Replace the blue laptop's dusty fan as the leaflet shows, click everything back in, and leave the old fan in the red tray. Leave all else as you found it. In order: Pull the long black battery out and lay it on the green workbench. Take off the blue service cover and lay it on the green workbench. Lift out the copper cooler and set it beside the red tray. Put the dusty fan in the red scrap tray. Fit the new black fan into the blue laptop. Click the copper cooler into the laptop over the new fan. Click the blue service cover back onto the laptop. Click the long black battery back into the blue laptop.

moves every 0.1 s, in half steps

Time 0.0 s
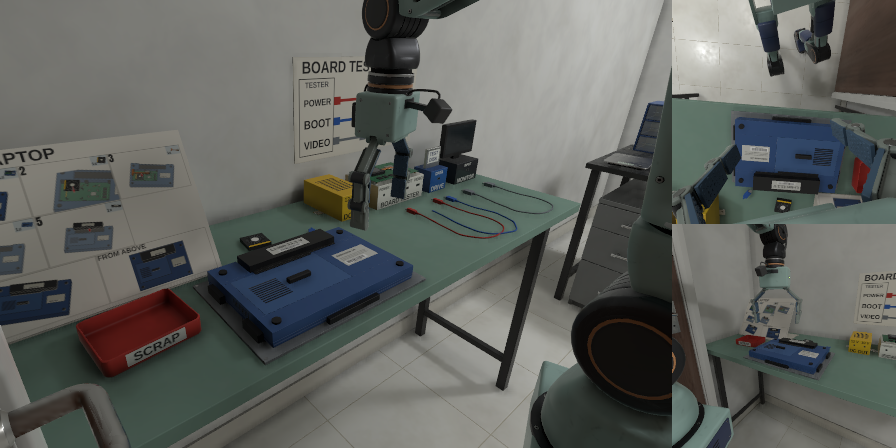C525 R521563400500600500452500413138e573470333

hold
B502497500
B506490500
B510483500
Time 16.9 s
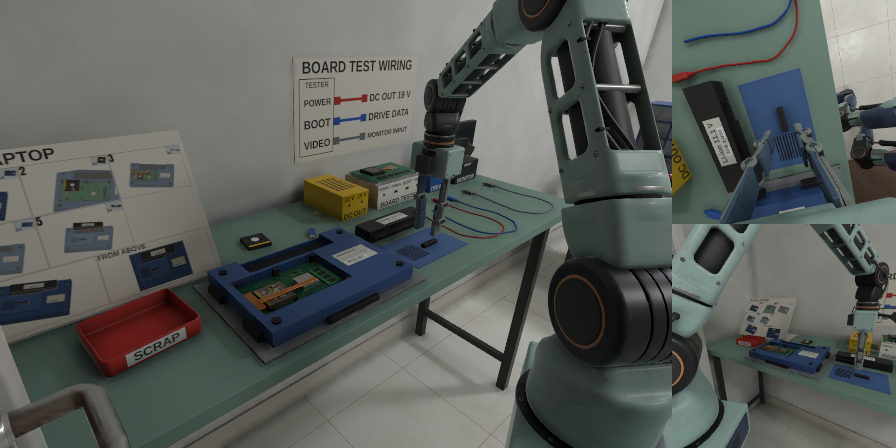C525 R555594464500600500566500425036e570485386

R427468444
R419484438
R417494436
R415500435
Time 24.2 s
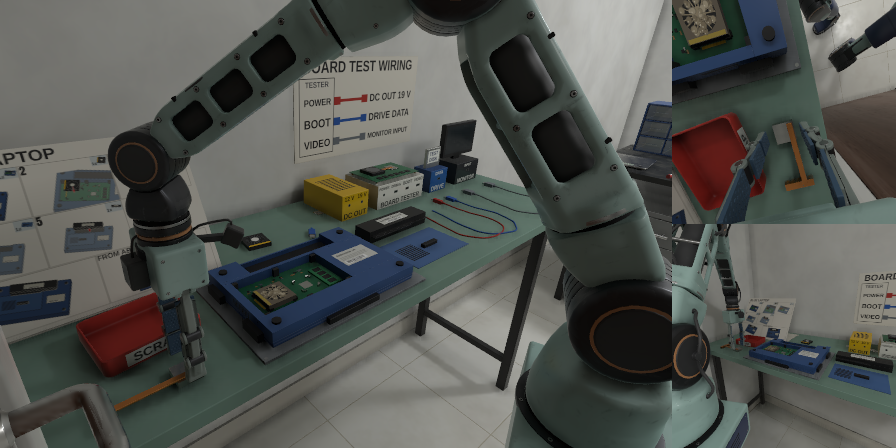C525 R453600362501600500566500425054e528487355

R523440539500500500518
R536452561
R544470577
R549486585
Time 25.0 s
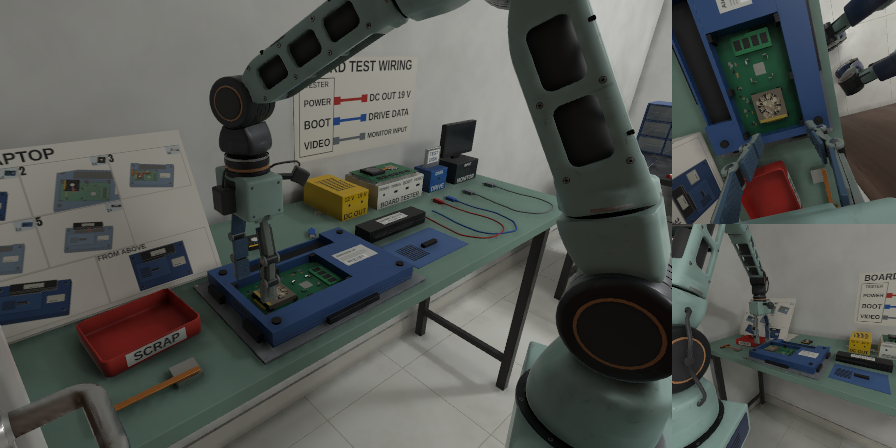C525 R473591395500600500566500425072e543481362

R539514566
R526518544
R513520522
R502512507
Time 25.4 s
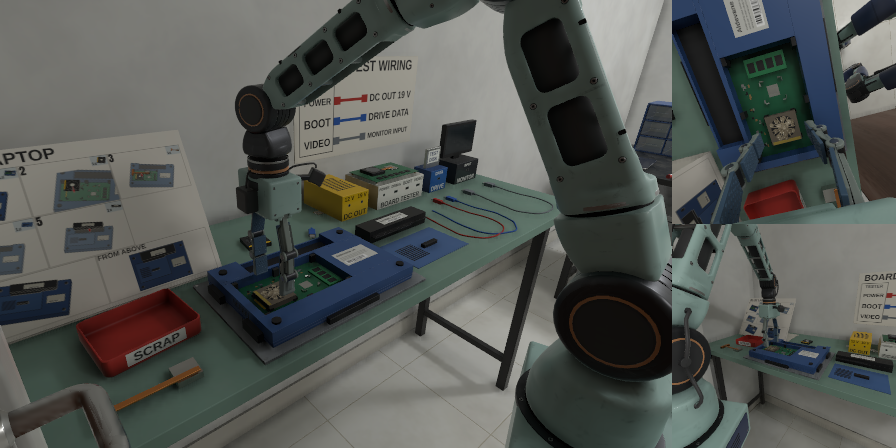C525 R478595403500600500566500425072e544482366

R501504502
hold
hold
hold
R500510500
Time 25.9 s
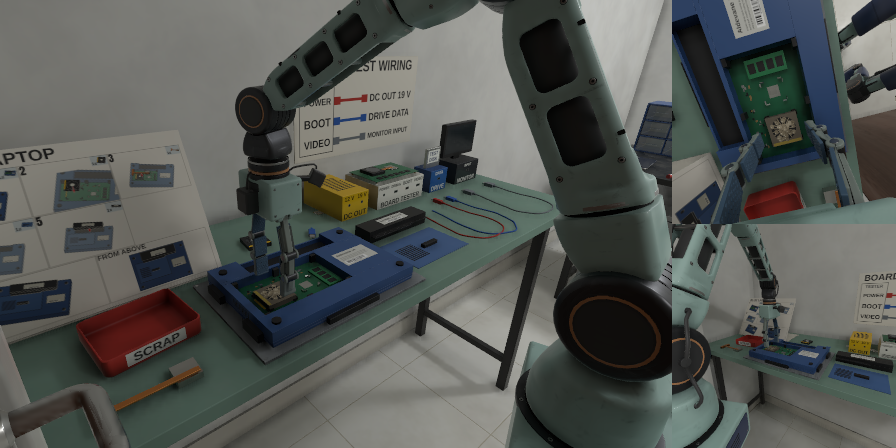C525 R478595404500600500566500425072e544482366

R500522500
R500524500
R500520500
R500516500
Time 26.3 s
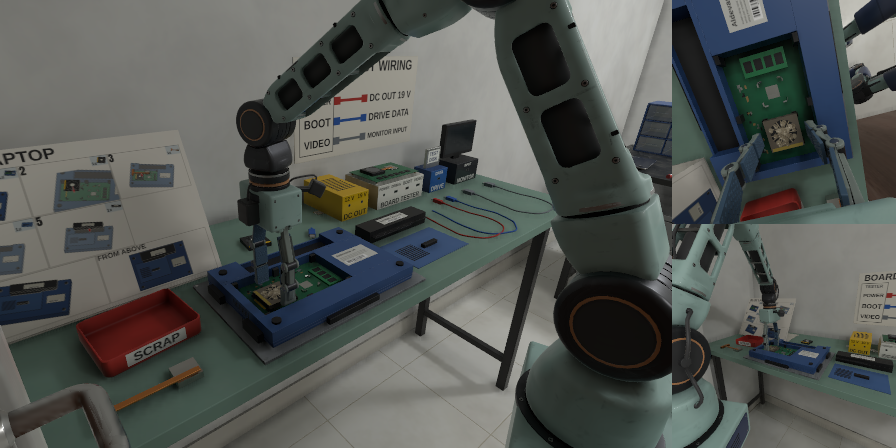C525 R478600404501600500566500425072e543483367

R500514500
R500508500
hold
hold
R500500500500500500460
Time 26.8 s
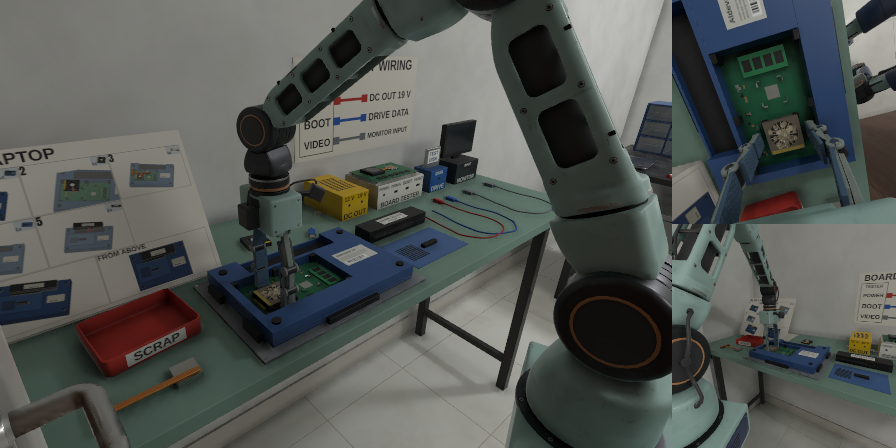C525 R478602404500600500566500425072e542484368

R500500500500500500460
R500500500500500500460
R500500500500500500460
R500500500500500500490
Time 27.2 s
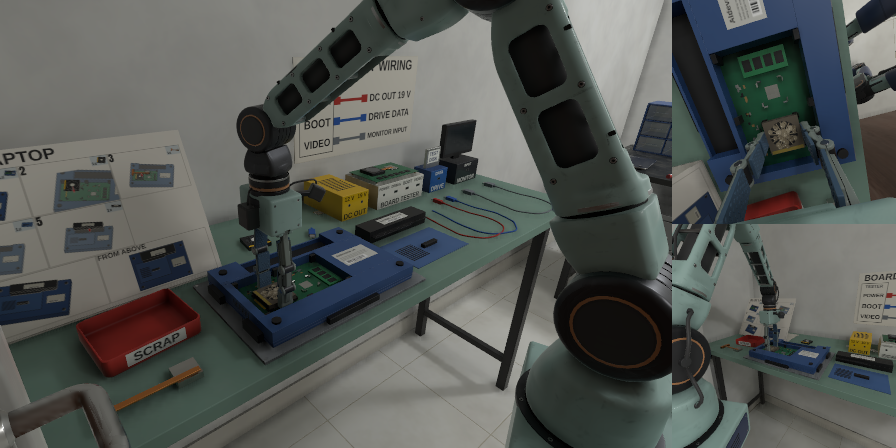C525 R478601404500600500566500425055e542484368

R500500500500500500490
R500494500500500500490
R500484498
R500474498
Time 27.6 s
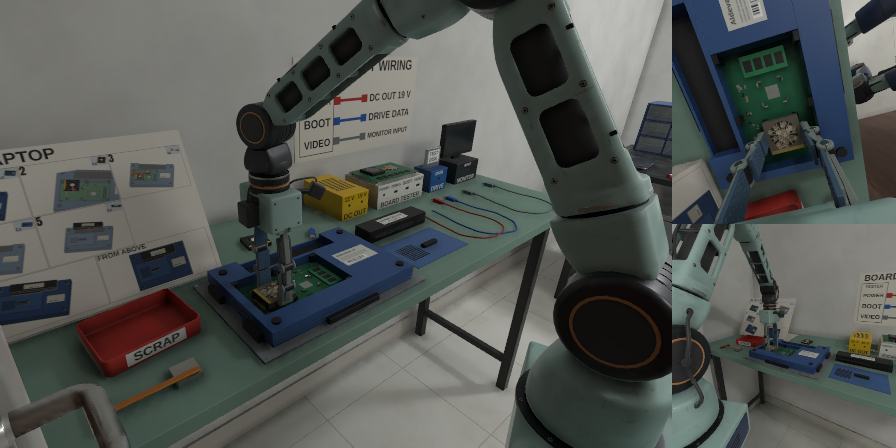C525 R478600403500600500566500425055e542483367

R500470500
R500474502
hold
hold
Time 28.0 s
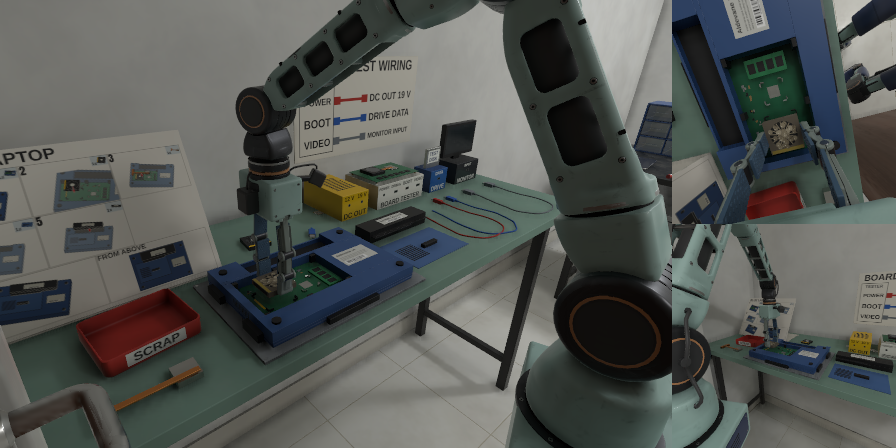C525 R478595403500600500566500425055e544482366

hold
R489490495
R474480487
R453480476500496500500
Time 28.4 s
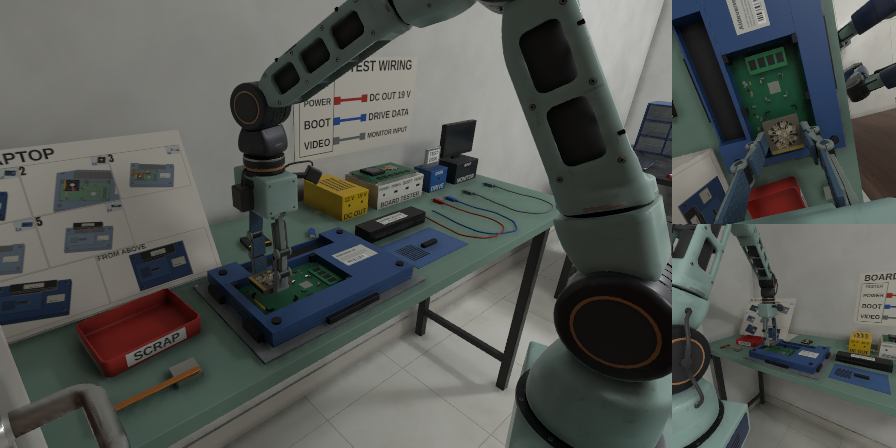C525 R475593402500600500566500425055e543482366

R430486468500494500500
R419492463500492500500
R413496459500490500500
R409498458500488502500
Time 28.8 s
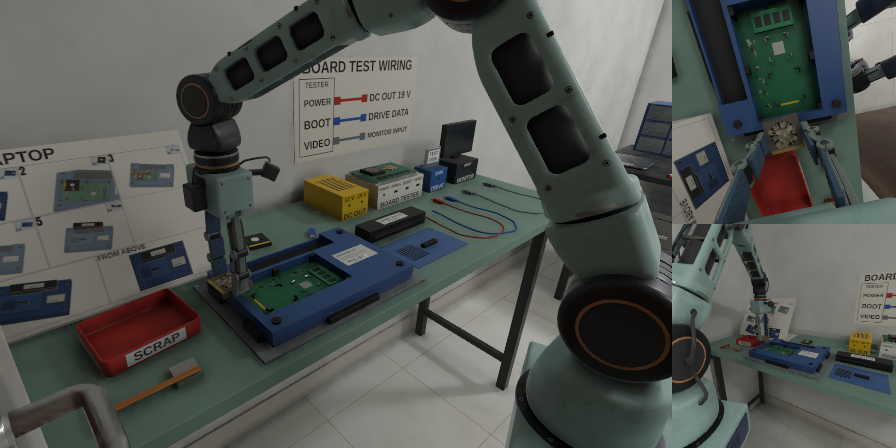C525 R458591394501600500570499429055e533487366

R411500459500488502500
R411502459500488502500
R411504461501490502500
R418510465501492502500
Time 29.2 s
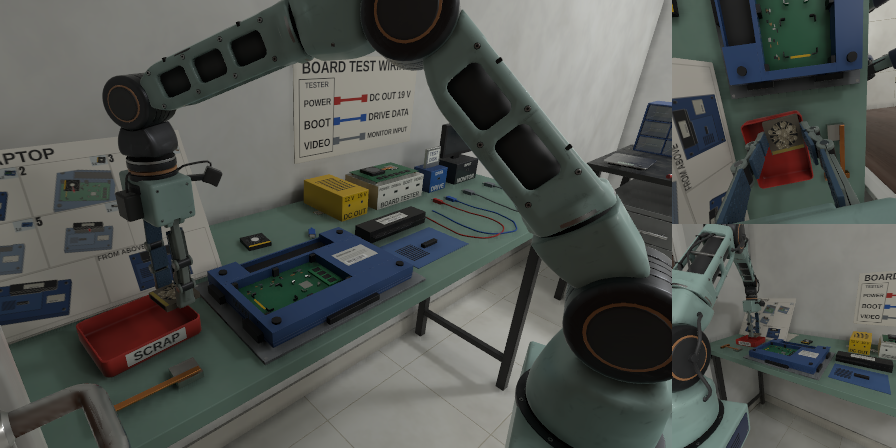C525 R438591385501600500576499435055e520497366

R432514468500494502500
R455518480
R480518491
R493510496
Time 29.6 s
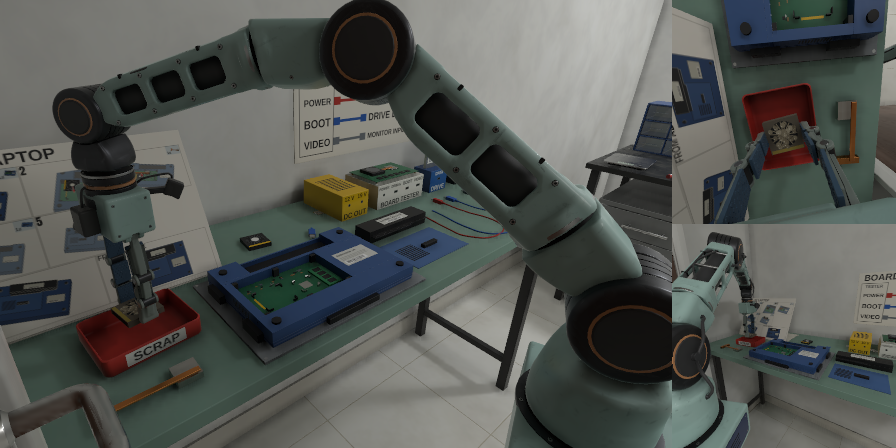C525 R428595381501600500578499437055e512505364

hold
hold
R501516502500508500500
R501532502500516500500
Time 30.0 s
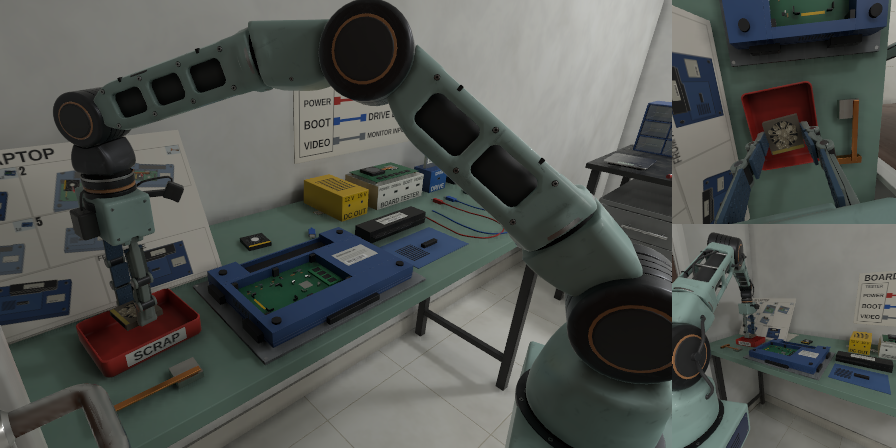C525 R428596381500600500576500435055e511505364

R500542502500512500500
R500540500
R500532500
R500518500
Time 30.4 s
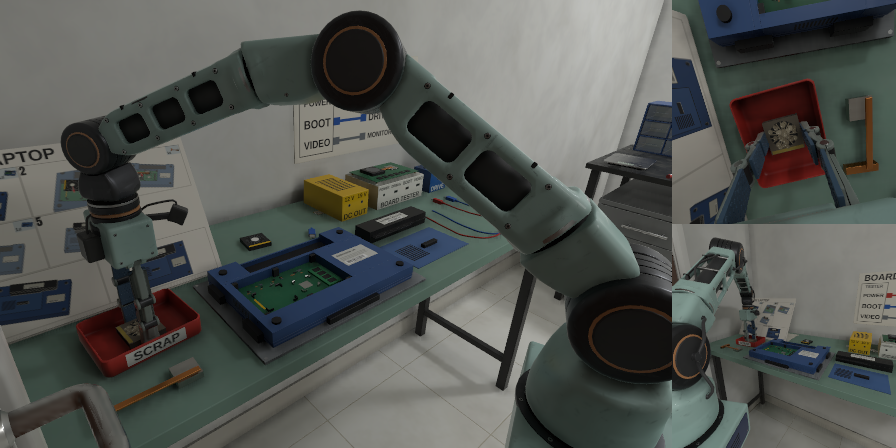C525 R428605381500600500573500432055e510508365

R500508500
hold
hold
R500504500
R500502500500500500510
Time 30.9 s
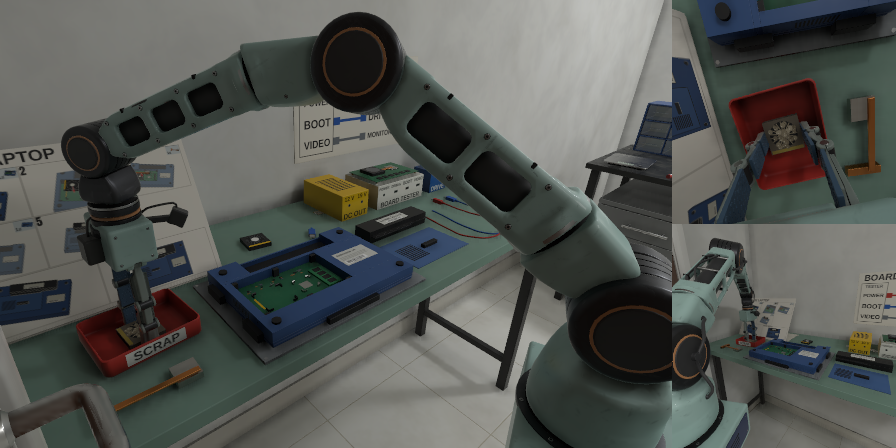C525 R428605381500600500573500432055e509508365

hold
hold
hold
R500494500
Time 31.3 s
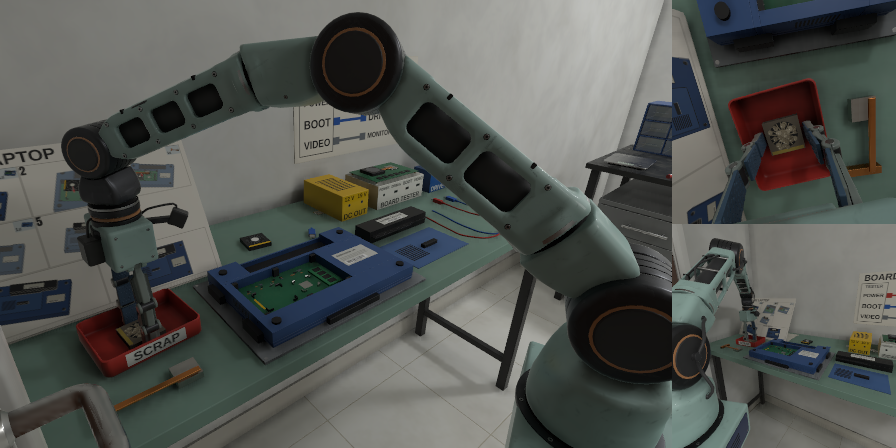C525 R428605381500600500573500432065e509508365

R500478500
R503462503
R515456512
R530460526500500500511
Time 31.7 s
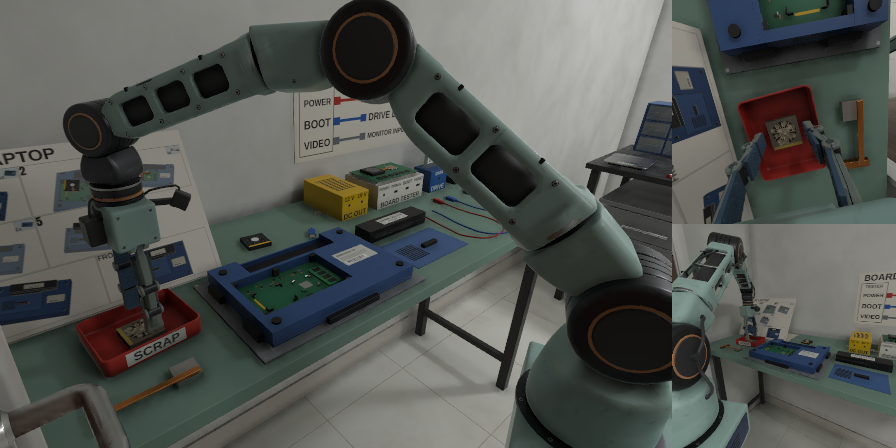C525 R430597383500600500573500432065e512505365

R552470546500502500500
R573482562500506500500
R583490571498508500500
R583496571498508500500
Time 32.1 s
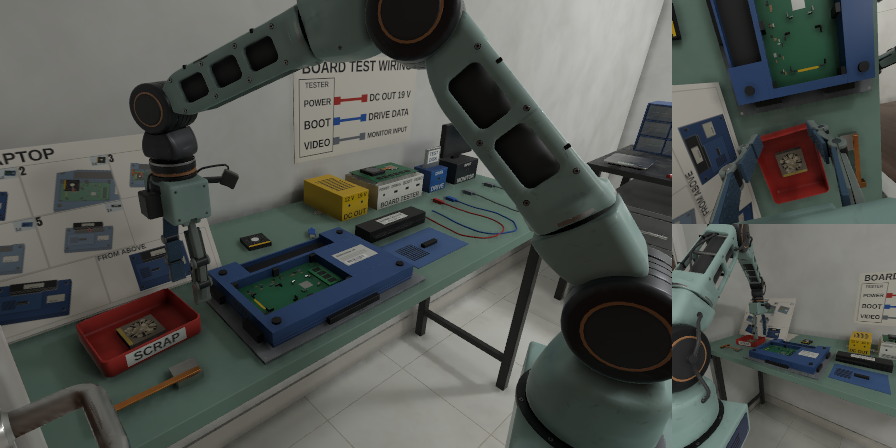C525 R446594396499600500570500428076e523496369

R581500572500508498500
R580500576500508498500
R567500585500510498500
R548500595500510498500
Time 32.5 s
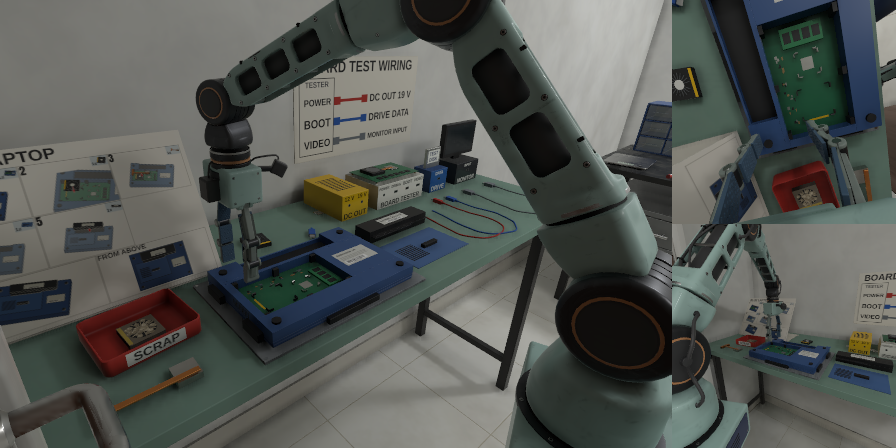C525 R462594414500600500564500424076e533491374

R523500603500508498500
R504502606500508500500
R491502609500510500500
R485502610500508498500
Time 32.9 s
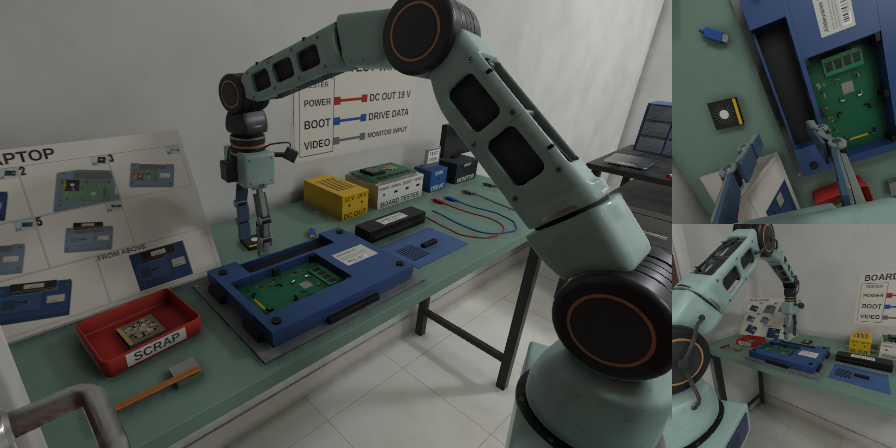C525 R462594438500600499559499420076e531500385

R479502608502508500500
R480506604502508500500
R486510587
R487518567502502500500
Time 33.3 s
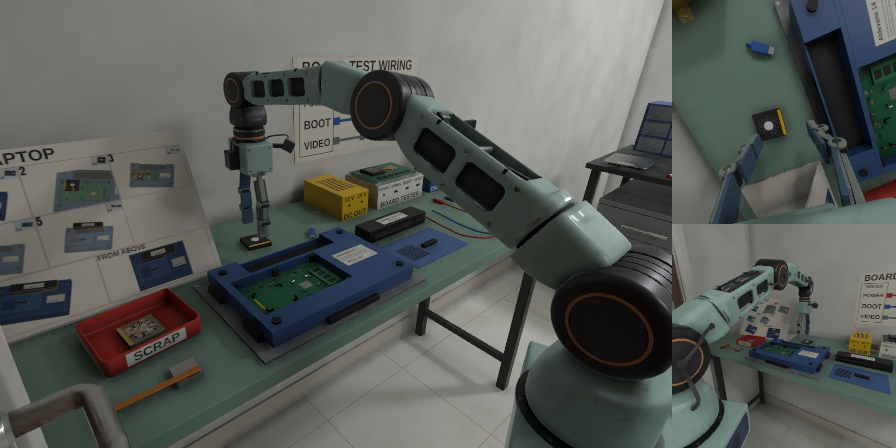C525 R459595459501600499556499417076e522522397

R491520545
R495526521
R497520505
R498508501
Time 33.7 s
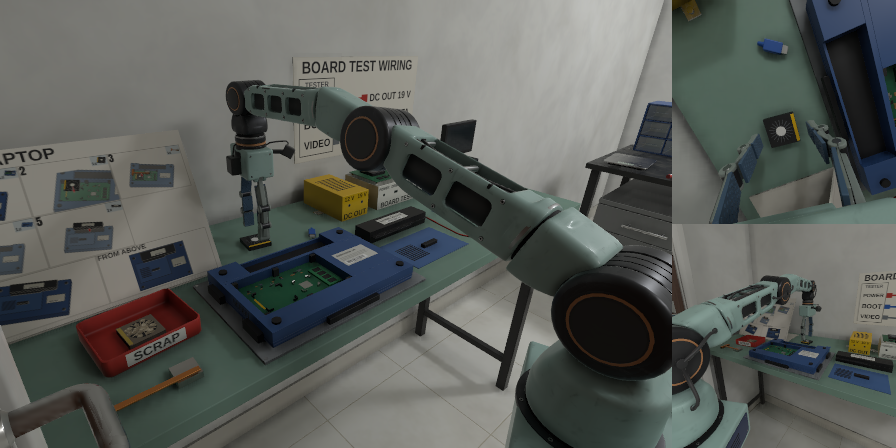C525 R458600463500600500556500417076e519534401

R498502500
hold
R498500500
hold
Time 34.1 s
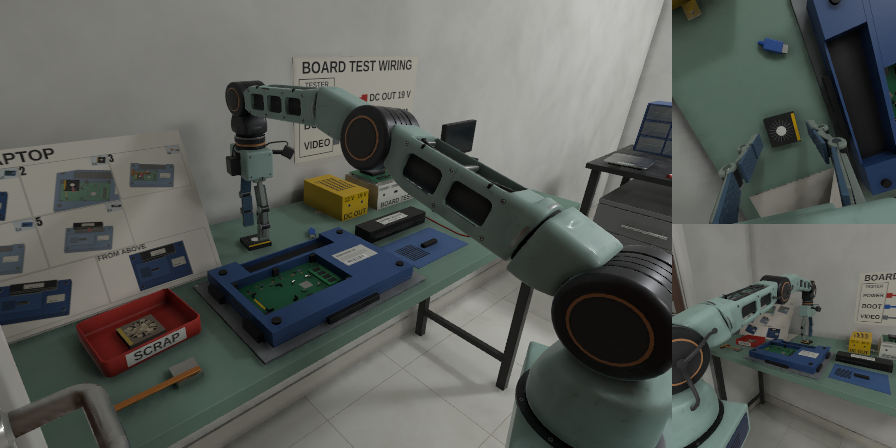C525 R458600463500600500556500417076e519534401

hold
R498510501
R495520505
R497524503
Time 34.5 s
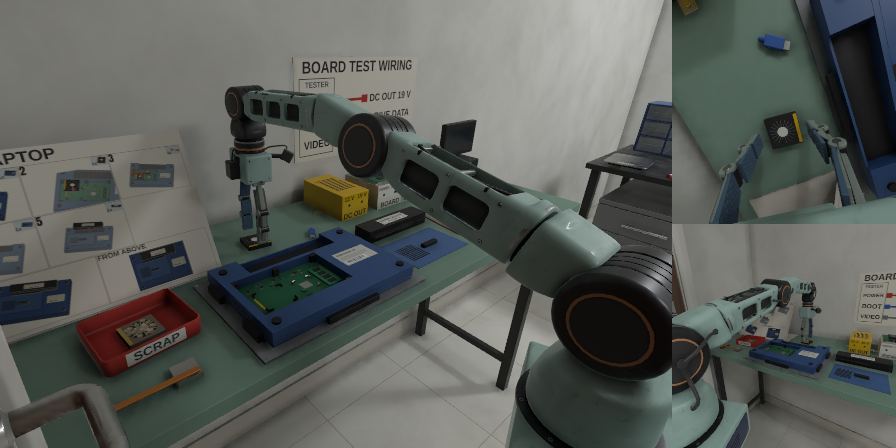C525 R457603464500600500556500417076e518537401

R500520502
R500516502
R500516500
R500508500
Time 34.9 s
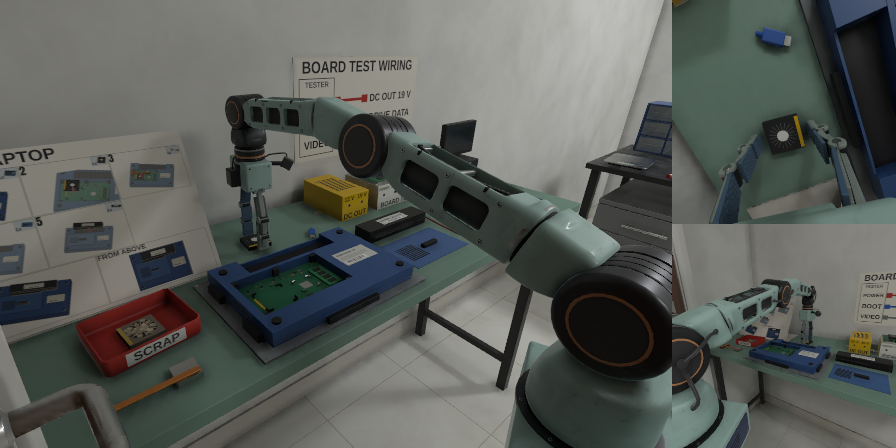C525 R457606464500600500556500417076e519537401

hold
hold
hold
R500500500500500500460
R500500500500500500460
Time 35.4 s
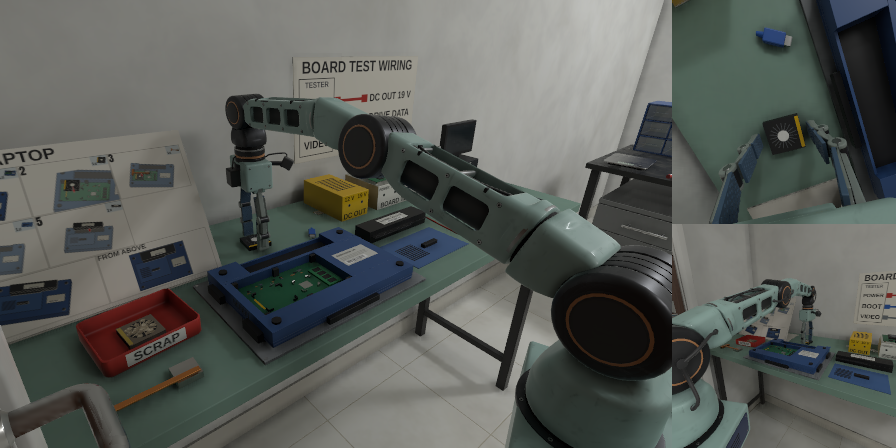C525 R457606464500600500556500417073e519537401

R500500500500500500460
R500500500500500500460
R500500500500500500460
R500500500500500500490
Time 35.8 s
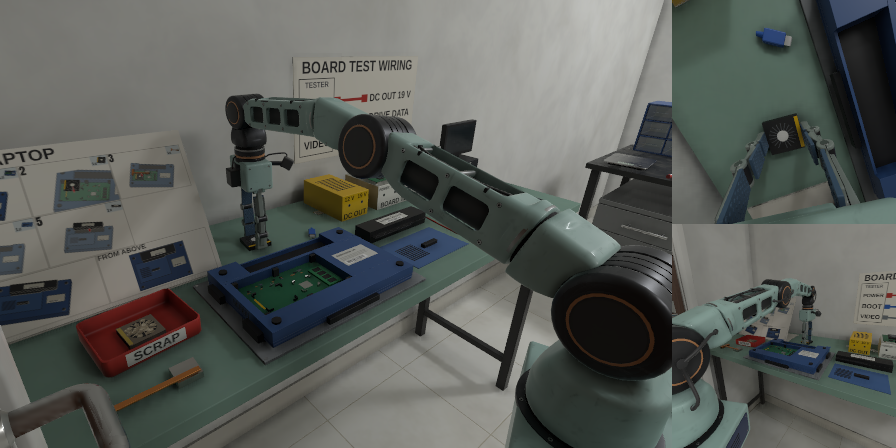C525 R457606464500600500556500417055e519537401

R500494500500500500490
R500484500500500500490
R500474500
R500468498
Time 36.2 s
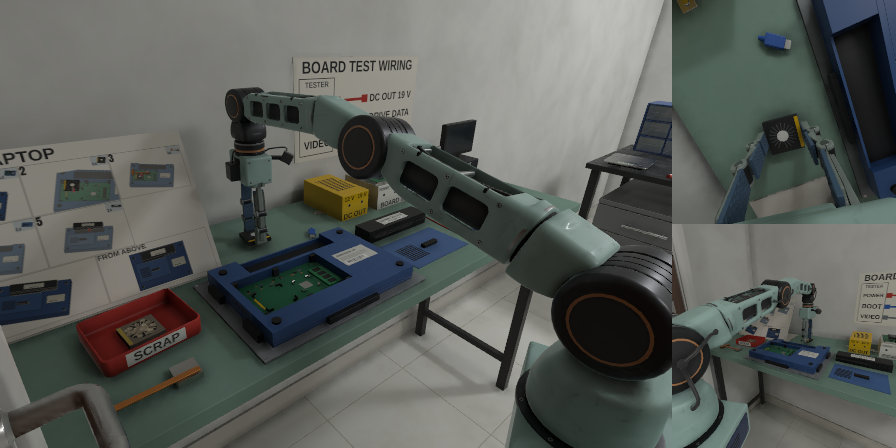C525 R457602464500600500556500417055e518537401

R500474498
hold
hold
hold
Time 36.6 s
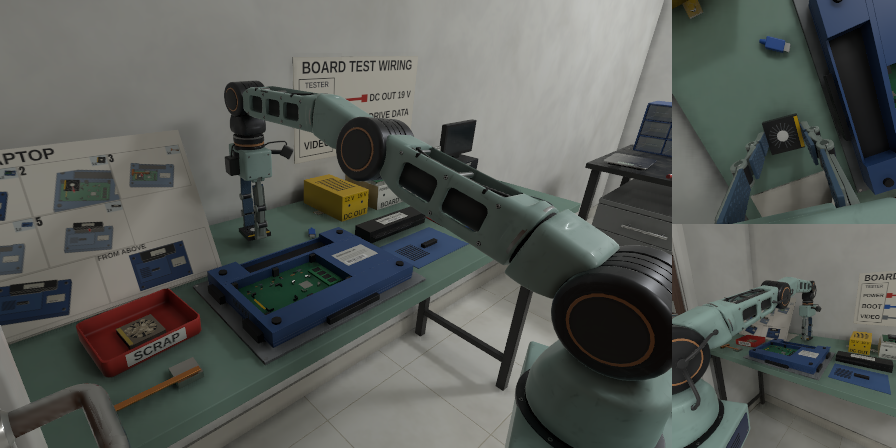C525 R457600464500600500556500417055e518538401

hold
R501484494
R506470485500502500500
R510466468500516500500
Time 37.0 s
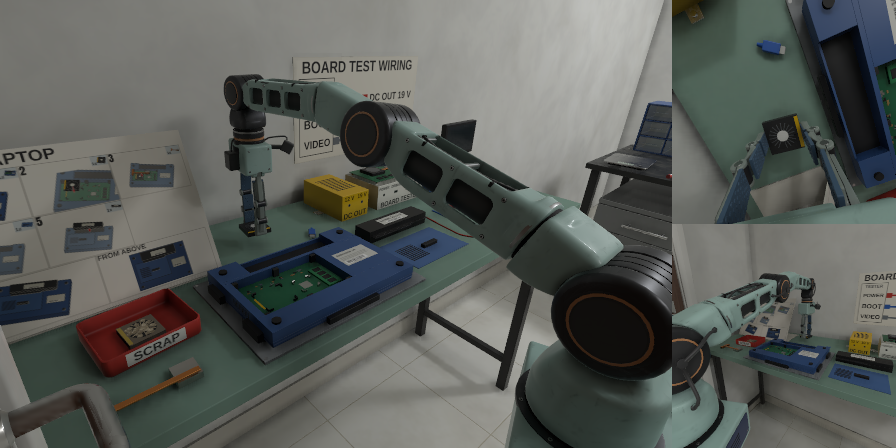C525 R458596461500600500554500416055e519532400

R516474453500528500500
R519478441500536500500
R524484430500550500500
R529492419498564500500
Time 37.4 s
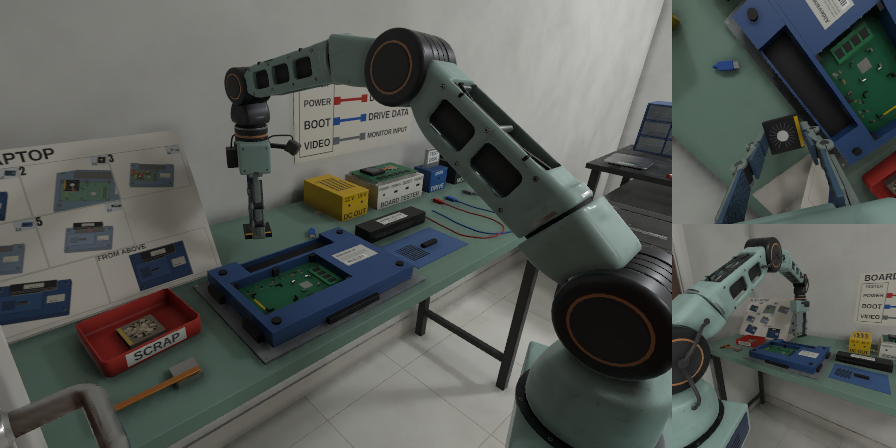C525 R462592447500600501522501403055e526509391

R530496415498570500500
R530500415498570500500
R530502415498570500500
R530500415498568500500
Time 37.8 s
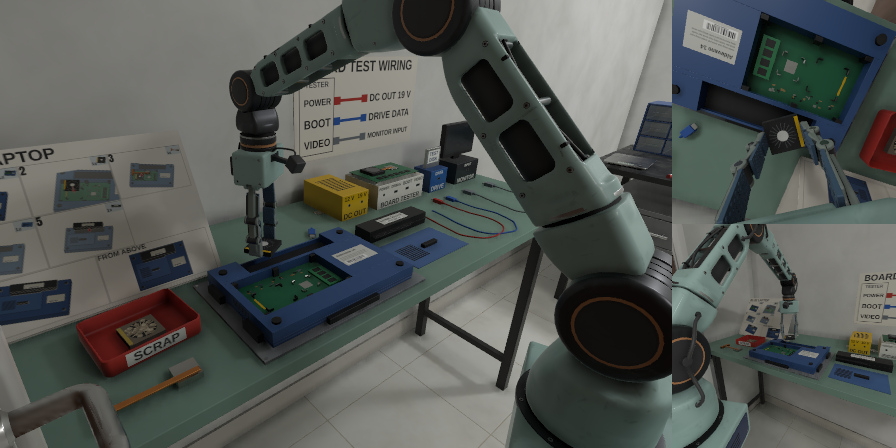C525 R469592428499600501469500405055e532493377

R530500415498568500500
R530502415498566500500
R527506416498560500500
R526510422498546500500
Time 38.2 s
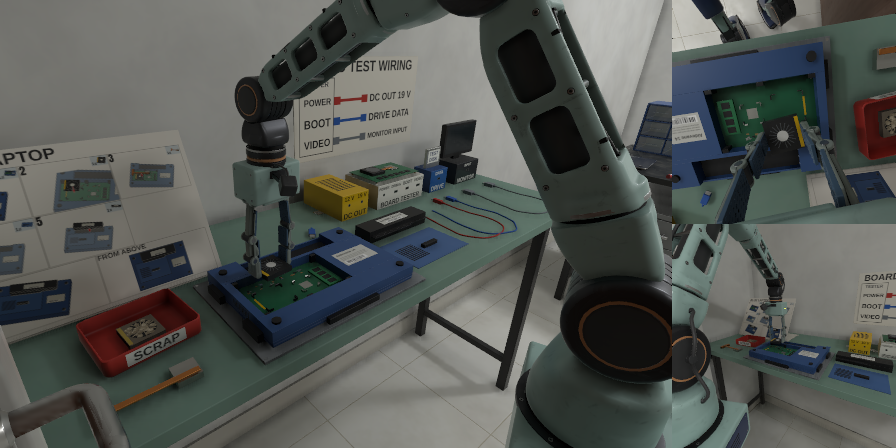C525 R475593410499600500429500429055e538484364

R519516443498524500500
R512522468498508500500
R503522486
R501518496
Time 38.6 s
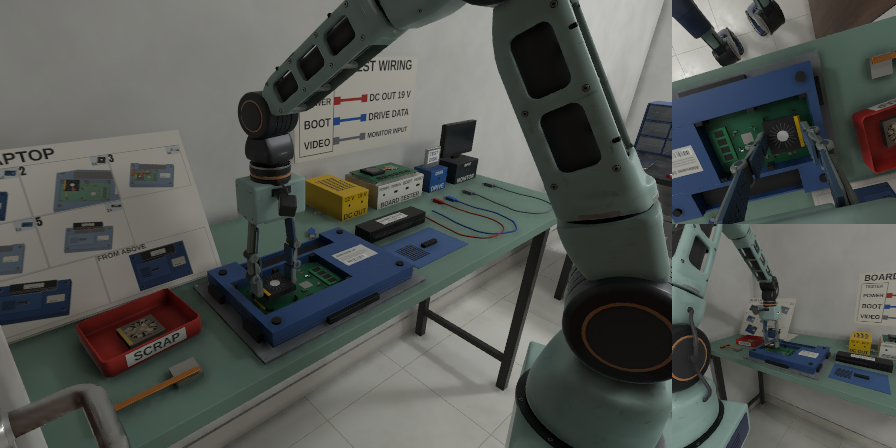C525 R478597403499600500424499435055e539482360

hold
R500502500
hold
hold
hold
